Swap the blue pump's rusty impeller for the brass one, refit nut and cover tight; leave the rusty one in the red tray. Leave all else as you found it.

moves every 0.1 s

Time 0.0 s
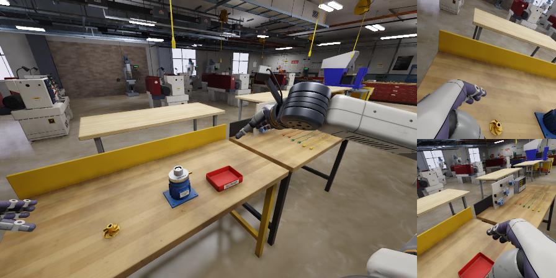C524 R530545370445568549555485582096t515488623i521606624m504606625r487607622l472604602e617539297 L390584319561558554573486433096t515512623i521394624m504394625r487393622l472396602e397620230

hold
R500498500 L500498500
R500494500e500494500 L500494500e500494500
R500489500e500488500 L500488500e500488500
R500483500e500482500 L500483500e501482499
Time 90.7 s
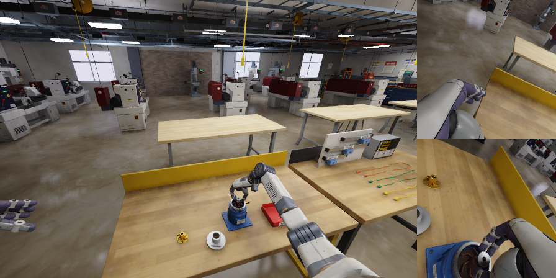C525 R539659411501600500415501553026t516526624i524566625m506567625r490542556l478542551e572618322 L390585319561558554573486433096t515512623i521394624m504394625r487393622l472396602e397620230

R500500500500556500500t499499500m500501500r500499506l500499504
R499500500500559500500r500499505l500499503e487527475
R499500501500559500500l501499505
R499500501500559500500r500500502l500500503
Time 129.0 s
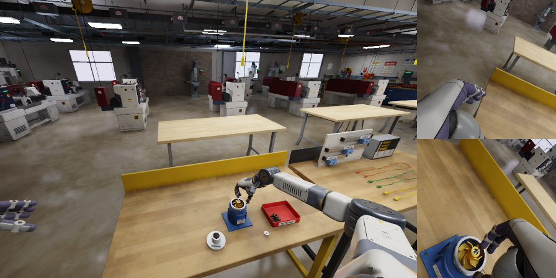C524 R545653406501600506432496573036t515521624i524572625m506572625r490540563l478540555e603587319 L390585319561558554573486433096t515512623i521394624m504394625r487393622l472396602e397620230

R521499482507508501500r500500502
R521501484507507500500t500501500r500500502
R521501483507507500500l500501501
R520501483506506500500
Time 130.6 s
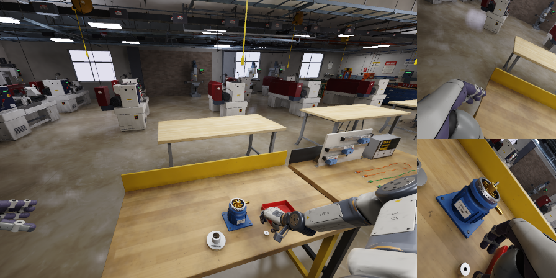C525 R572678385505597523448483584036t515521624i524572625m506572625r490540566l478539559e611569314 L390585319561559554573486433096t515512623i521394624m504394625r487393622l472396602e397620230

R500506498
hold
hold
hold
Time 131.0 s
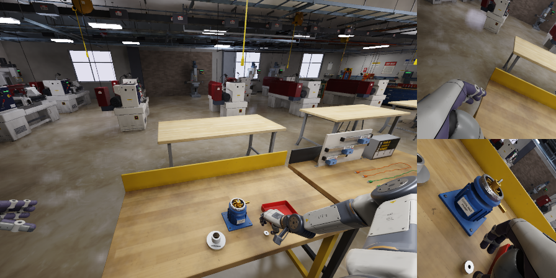C524 R572679385505597523448483584036t515521624i524572625m506572625r490540566l478539559e610570316 L390585319560558554573486433096t515512623i521394624m504394625r487393622l472396602e397620230

hold
hold
hold
hold
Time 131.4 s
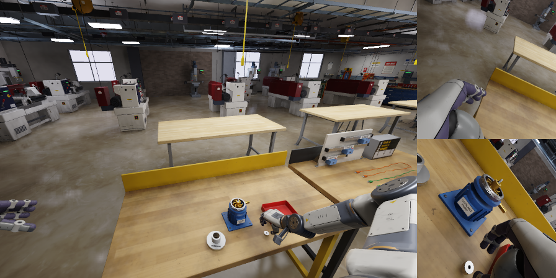C524 R572679385505597523448483584036t515521624i524572625m506572625r490540566l478539559e610570316 L390585319561558554573486433096t515512623i521394624m504394625r487393622l472396602e397620230

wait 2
Re500500500
Re500500500
Re500500500
Re500500500
Re500500500
Re500500500
Re500500500
Re500500500
Re500500500
Re500501500
Re500501500
Re500500500
Re512517481
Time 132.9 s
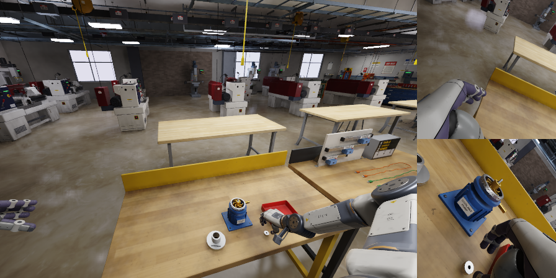C524 R572679385505597523448483584036t515521624i524572625m506572625r490540566l478539559e610570315 L390584319561558554573486433096t515512623i521394624m504394625r487393622l472396602e397620230

Re514521477
Re516524473
Re519524468
R516496500501503499500e520522466
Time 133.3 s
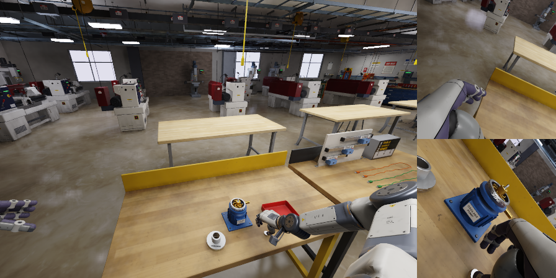C524 R567681385504597522446483582036t515521624i524572625m506572625r490540566l478539559e610574315 L390585319561558554573486433096t515512623i521394624m504394625r487393622l472396602e397620230

Re521522463
Re520519464
Re518516466
Re514513472
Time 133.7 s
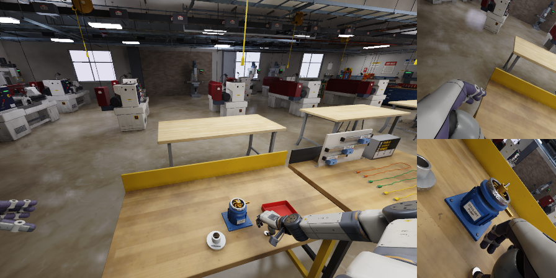C524 R569681384504597522448483584036t515521624i524572625m506572625r490540566l478539559e615580307 L390585319561558554573486433096t515512623i521394624m504394625r487393622l472396602e397620230

hold
hold
hold
hold
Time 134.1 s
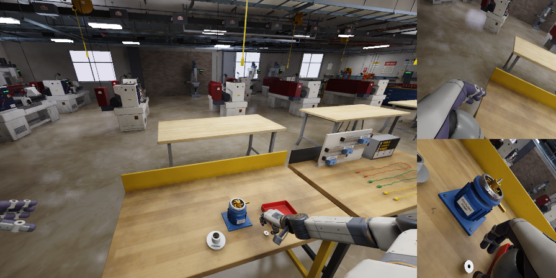C524 R572679385506597523448483584036t515521624i524572625m506572625r490540566l478539559e616582303 L390585319561558554573486433096t515512623i521394624m504394625r487393622l472396602e397620230

hold
R500503502498497500500i500501500
R501507503495495500500t501506499i500498500m500497499
R502509506494493500500t500502500m500498500
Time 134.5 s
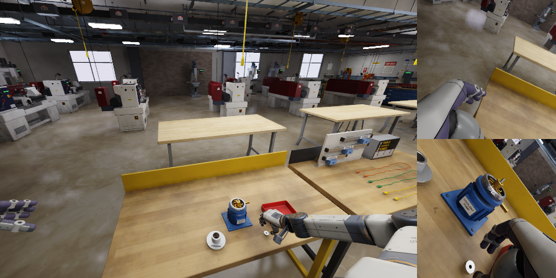C524 R572681386505598521445485582034t515522624i524572625m506572625r490540566l478539559e615581306 L390585319560558554573486433096t515512623i521394624m504394625r487393622l472396602e397620230

R501509506494493500500t501507499i500497500m500497499
R502508506495493500500t500499500i500501500m500501500
R503507504495493500500t501507499i500497500m500496499r500500499l501501499
R503507502495492501500t500497501i500500501m500501501r500500501l500500501
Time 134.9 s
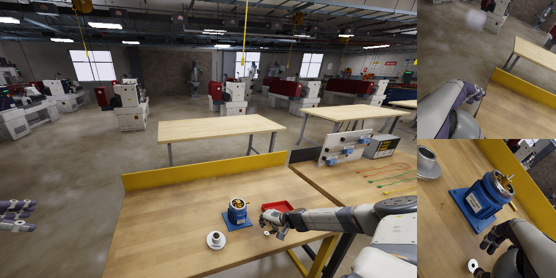C525 R573684387503599515439491578029t515526624i524570625m506570625r490540566l478539559e611579312 L390585319560559554573486433096t515512623i521394624m504394625r487393622l472396602e398620230

R502507502495492501500l500500501
R501509502495492500500i500501500r500500501l500500501
R501509502495492500500
R501509502495492500500
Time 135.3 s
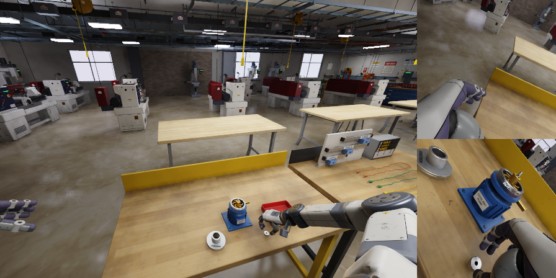C524 R573687388501600507429496571031t515524624i524570625m506570625r490540566l479539560e608581316 L390585319560559554573486433096t515512623i521394624m504394625r487393622l472396602e397620230

R501509502495492501500
R501508502495491501500
R500510501496491500500
R500513501498491500500
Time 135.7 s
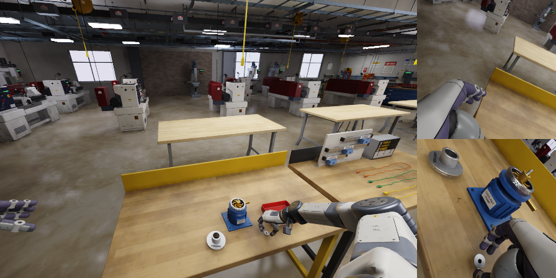C524 R573691389500600501421499562031t515524624i524570625m506570625r490540566l479539560e604587318 L390585319560558554573486433096t515512623i521394624m504394625r487393622l472396602e397620230

R500512500499493500500
R500507500500496500500
hold
hold
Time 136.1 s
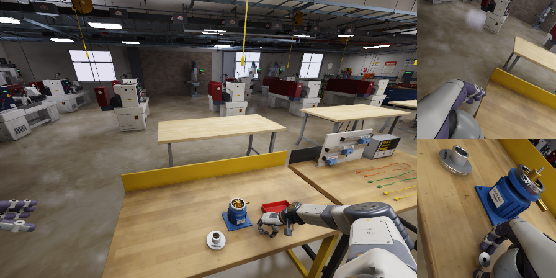C524 R573694389500600500417500556031t515524624i524570625m506570625r490540566l479539560e602591318 L390585319561558554573486433096t515512623i521394624m504394625r487393622l472396602e397620230

hold
Rt500506500i500495500m500495500
hold
Rm500495500
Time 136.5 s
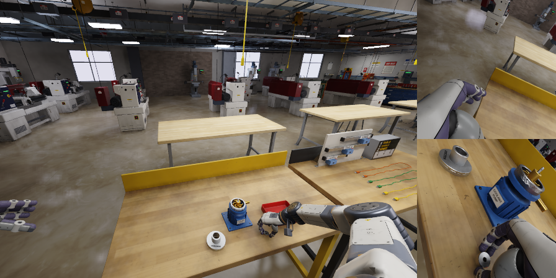C524 R573694389500600500417500556024t515528625i524566625m506567625r490540566l479539560e602591319 L390585319561558554573486433096t515512623i521394624m504394625r487393622l472396602e397620230

Rt500505500i500495500m500495500
Rt500499500i500495500m500495500
Rt500501500i500499500m500499500
Rt500508498i499498499m500498498r500500499l500500499
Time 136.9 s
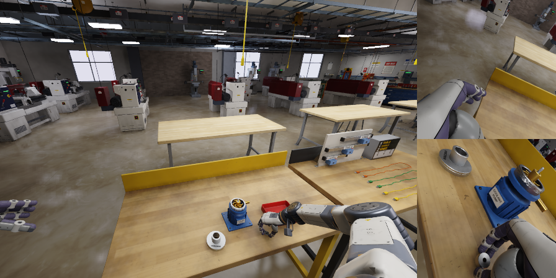C524 R573694389500600500417500556020t515528625i524563626m506563626r490540566l479539560e602591319 L390585319561558554573486433096t515512623i521394624m504394625r487393622l472396602e397620230

Rt501516495i499497498m500496497r500500497l500500497
R500499500t501519494i499493498m500493497l501500497
R500492500500499500500t501516495i499492498r500500497
R500481500500497500500i499491498m499491497r500500497l501501497
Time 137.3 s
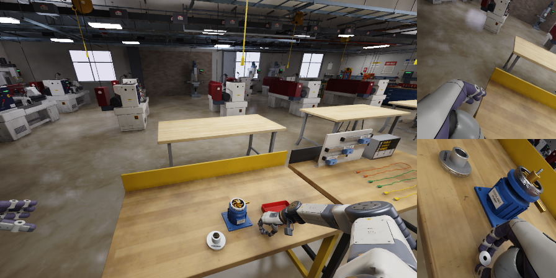C524 R573692389500600500417500556017t516532624i524564625m507564625r490540563l479539557e602590318 L390585319561558554573486433096t515512623i521394624m504394625r487393622l472396602e397620230

R500466500503495499500
R499454500506493498500r500500497
R496448500515490496500r500500497l500500498
R490448501522488494500
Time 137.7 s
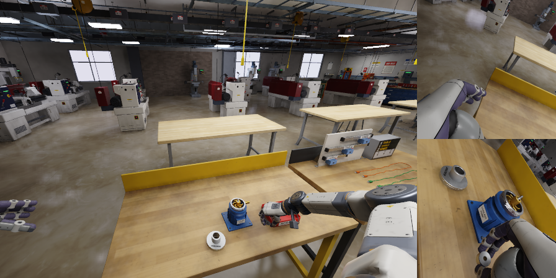C524 R573677389502599510412497548017t516532624i524563625m506563625r491540560l479540554e609575316 L390585319561558554573486433096t515512623i521394624m504394625r487393622l472396602e397620230

R480451508524487493500r500501497l500500498
R469457517521486494500
R466468521512487497500
R472481519500490499500i498492497r499501499l500501499
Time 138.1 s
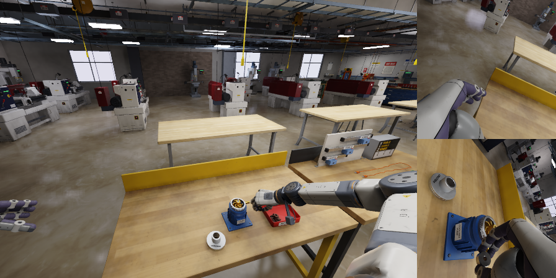C524 R563659396505592538405493529017t516532624i524563625m506563625r491541557l479540552e611565315 L390585319561558554573486433096t515512623i521394624m504394625r487393622l472396602e398620230

R480490516492494500500
R484492515490495501500
R483492514490495501500r500501499l500501499
R479491517488494501500
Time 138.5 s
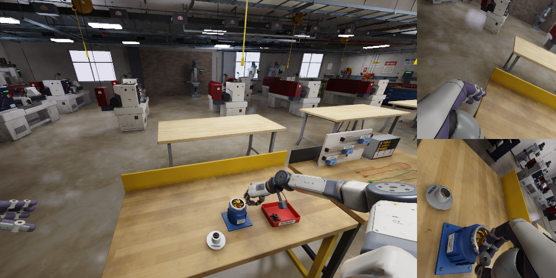C524 R554655401501597525402496521017t516532624i523563625m505563625r490542556l478542551e607575318 L390585319560559554573486433096t515512623i521394624m504394625r487393622l472396602e397620230

R471487523483492500500e461545527
R466485528479491500500e439547538
R467492524482492500500e434534539
R473501518490494500500
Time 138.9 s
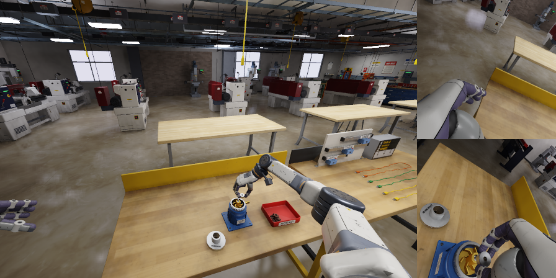C525 R542651410499600501401499511017t516532624i523563625m505563625r490543556l478542551e587591330 L390585319560559554573486433096t515512623i521394624m504394625r487393622l472396602e398620230

R484508509497495499500
R494510502
R500508499
R501504500
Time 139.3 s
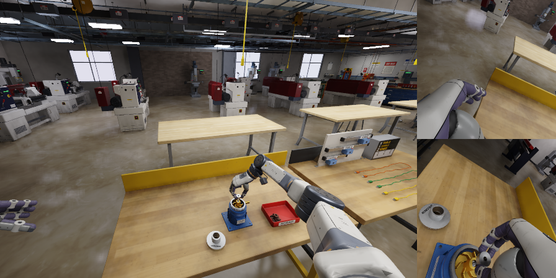C524 R539655412500600501400500508017t516532624i523563625m505563625r490543556l478542551e578593335 L390585319560558554573486433096t515512623i521394624m504394625r487393622l472396602e397620230

hold
hold
Rt500515495
hold
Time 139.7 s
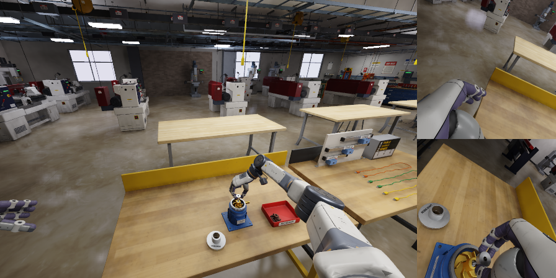C524 R539655411500600501400500508017t515531624i523563625m505563625r490543556l478542551e578593335 L390585319561558554573486433096t515512623i521394624m504394625r487393622l472396602e398620230

hold
hold
R501500500
hold
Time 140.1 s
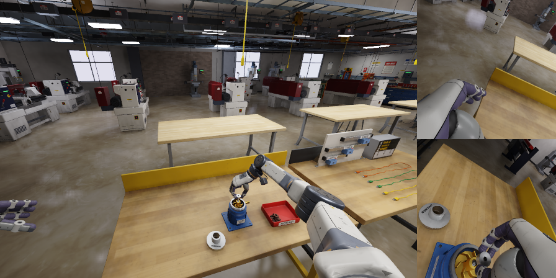C524 R539655411500600501400500508017t515531624i523563625m505563625r490543556l478542551e578593335 L390585319561558554573486433096t515512623i521394624m504394625r487393622l472396602e397620230

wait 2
R500499500
Re496508499
Re493514498
Re491516498
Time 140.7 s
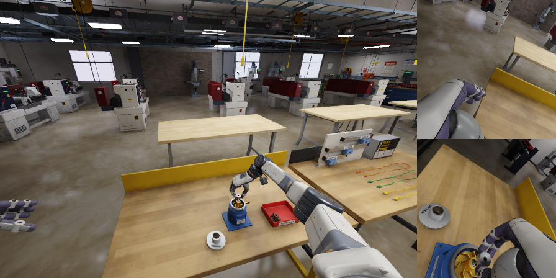C524 R539655412500600501400500508017t515531624i523563625m505563625r490543556l478542551e577596334 L390585319561558554573486433096t515512623i521394624m504394625r487393622l472396602e397620230

Re490515498
Re489515498
Re487515499
Re487513499
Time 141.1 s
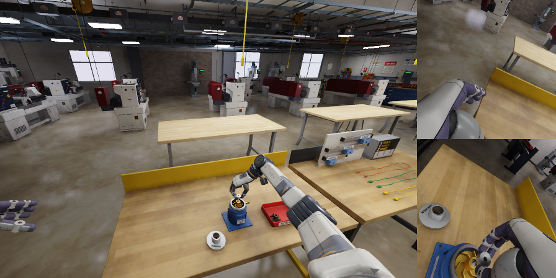C524 R539655412500600501400500508017t515531624i523563625m505563625r490543556l478542551e573602333 L390585319561558554573486433096t515512623i521394624m504394625r487393622l472396602e397620230

Re486512500
Re484512500
Re483511501
Re483509501
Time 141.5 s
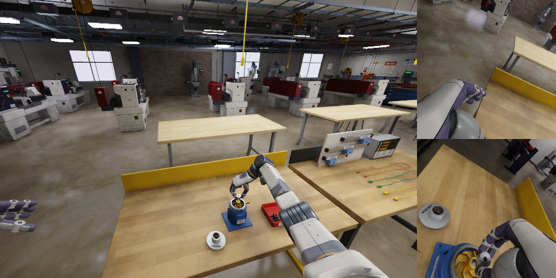C524 R539655412500600501400500508017t515531624i523563625m505563625r490543556l478542551e567606333 L390585319560558554573486433096t515512623i521394624m504394625r487393622l472396602e397620230

Re481508502
Rt499515495e480507502
Re481505503
Re481503503
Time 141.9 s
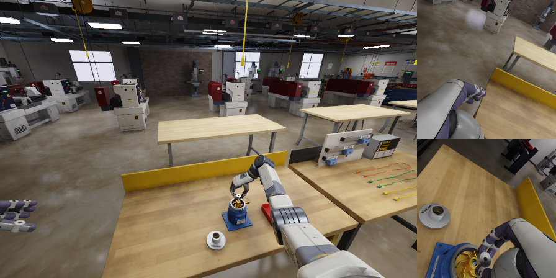C524 R539655411500600501400500508017t514531624i523563625m505563625r490543556l478542551e559609333 L390585319560558554573486433096t515512623i521394624m504394625r487393622l472396602e397620230

Re482502503
hold
hold
hold
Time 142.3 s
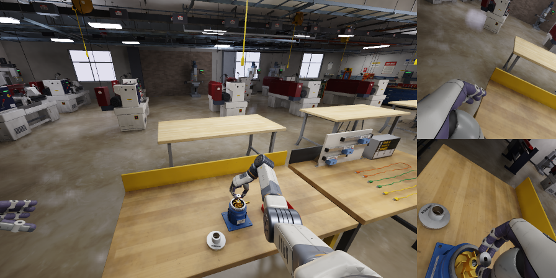C524 R539655411500600501400500508017t514531624i523563625m505563625r490543556l478542551e555610334 L390585319561558554573486433096t515512623i521394624m504394625r487393622l472396602e398620230

hold
R500501500
R501502499
R501503498
R501504499t502515496m501492497e505501499
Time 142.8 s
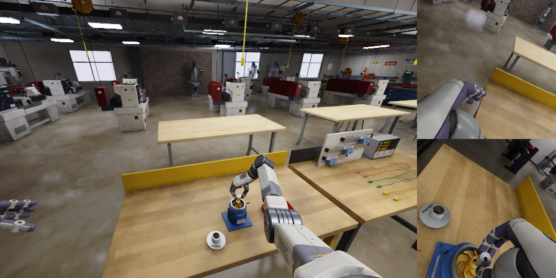C524 R539655411500600501400500508017t514531624i523563625m505563625r490543556l478542551e555610333 L390585319561558554573486433096t515512623i521394624m504394625r487393622l472396602e397620230

R500505500e506499501
R501505500
R500505500
R499505499
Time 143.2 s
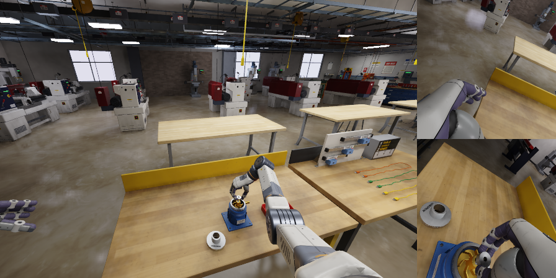C524 R539657411500600501400500508017t515531624i523563625m507563625r490543556l478542551e556610333 L390585319561558554573486433096t515512623i521394624m504394625r487393622l472396602e397620230

R500506499
R501499500
hold
hold
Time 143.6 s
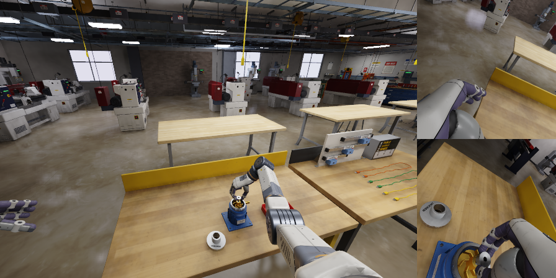C525 R539657411500600501400500508017t515531624i524563625m507563625r490543556l478542551e557610333 L390585319561558554573486433096t515512623i521394624m504394625r487393622l472396602e398620230

hold
hold
hold
hold
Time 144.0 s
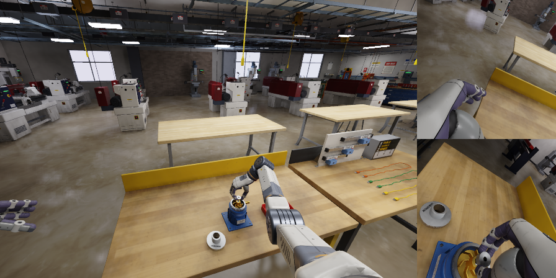C524 R539657411500600501400500508017t515531624i524563625m507564625r490543556l478542551e557610333 L390585319561558554573486433096t515512623i521394624m504394625r487393622l472396602e398620230

R500501499
R500502499
R501503499
R501503500
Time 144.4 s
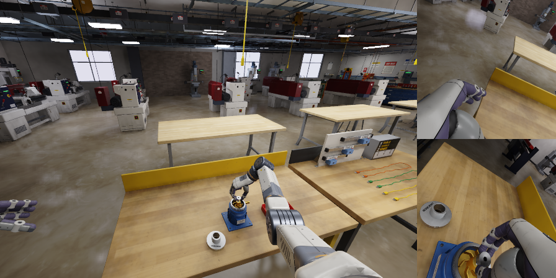C524 R539658411500600501400500508017t515531624i524563625m507564625r490543556l478542551e557610333 L390585319561558554573486433096t515512623i521394624m504394625r487393622l472396602e398620230

R501503500
R501503500t502516495
hold
hold
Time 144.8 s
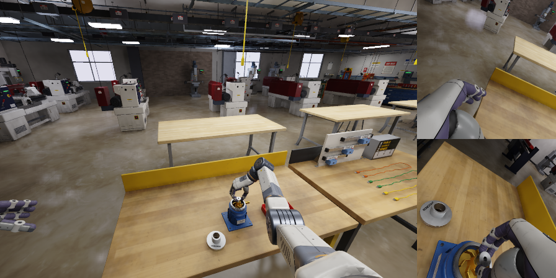C524 R539659411500600501400500508017t515531624i524563625m507564625r490543556l478542551e557610333 L390585319561558554573486433096t515512623i521394624m504394625r487393622l472396602e398620230

R501501500
hold
R501502499
hold
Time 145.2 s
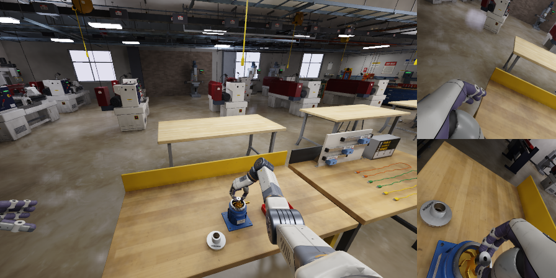C524 R539659411500600501400500508017t515532624i524563625m507564625r490543556l478542551e557610333 L390585319561558554573486433096t515512623i521394624m504394625r487393622l472396602e398620230

R501503499
R501503499499499500500
hold
R501503500
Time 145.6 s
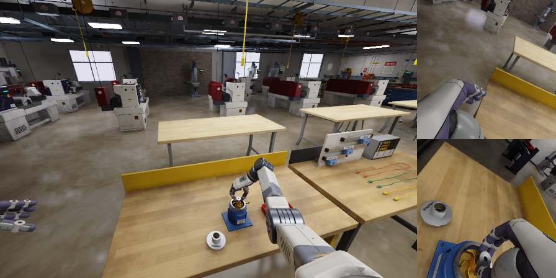C524 R539659411500600501400500507017t515532624i524563625m507564625r490543556l478542551e557610334 L390585319561558554573486433096t515512623i521394624m504394625r487393622l472396602e398620230

R500503500
hold
hold
hold
R500501499
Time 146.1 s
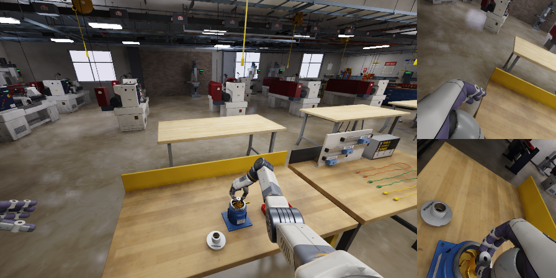C524 R539659412500600500400500507017t515532624i524563625m507564625r490543556l478542551e556609334 L390585319561558554573486433096t515512623i521394624m504394625r487393622l472396602e398620230

R500500500
R500501500
R501500500
R501499500
Rt503515495
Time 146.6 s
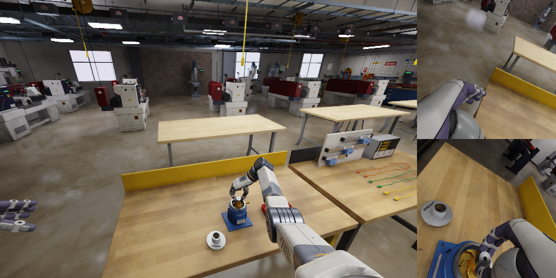C524 R539659411500600500400500507017t515532624i524563625m507564625r490543556l478542551e557609334 L390585319561558554573486433096t515512623i521394624m504394625r487393622l472396602e398620230

R502498499
R500498499
R500500499
R500501499
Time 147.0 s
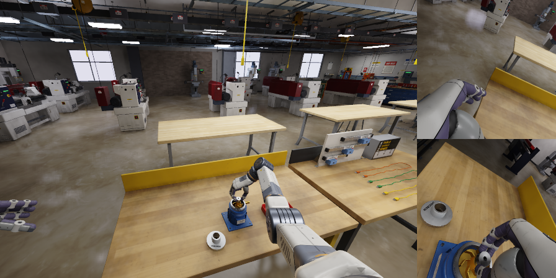C525 R539659411500600500400500507017t516532624i524564625m507564625r490543556l478542551e556610333 L390585319561559554573486433096t515512623i521394624m504394625r487393622l472396602e397620230

R500502499
R500503500
R500503500
R500503499
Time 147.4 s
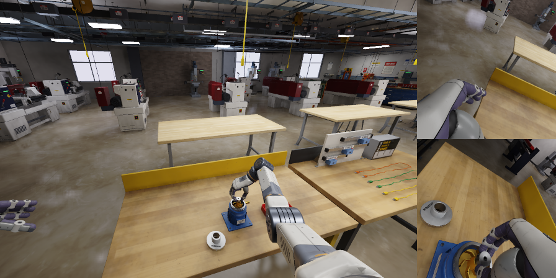C524 R539659412500600500400500507017t516532624i524563625m507564625r490543556l478542551e557609334 L390585319561558554573486433096t515512623i521394624m504394625r487393622l472396602e398620230

R501503498
R500501498
R499501499
R499502499
